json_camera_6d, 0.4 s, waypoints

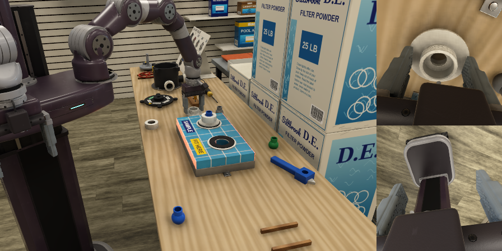R -327 68 604, 3 90 44, -71 33 -62, 94. L 25 -75 1380, 3 90 43, 92 -19 34, 68. Base. Camera 1399, -3 -90 -44
{"right": {"position": [-0.327, 0.068, 0.604], "rotation": [0.704, 0.296, -0.645, -0.710, 0.327, -0.624], "gripper": 0.094}, "left": {"position": [0.025, -0.075, 1.380], "rotation": [-0.384, -0.392, 0.836, 0.923, -0.188, 0.336], "gripper": 0.068}, "base": [0.000, 0.000, 0.000]}

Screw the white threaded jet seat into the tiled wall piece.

{"right": {"position": [-0.327, 0.068, 0.604], "rotation": [0.704, 0.296, -0.646, -0.710, 0.327, -0.624], "gripper": 0.094}, "left": {"position": [0.025, -0.075, 1.379], "rotation": [-0.384, -0.391, 0.837, 0.923, -0.184, 0.337], "gripper": 0.036}, "base": [0.000, 0.000, -0.001]}
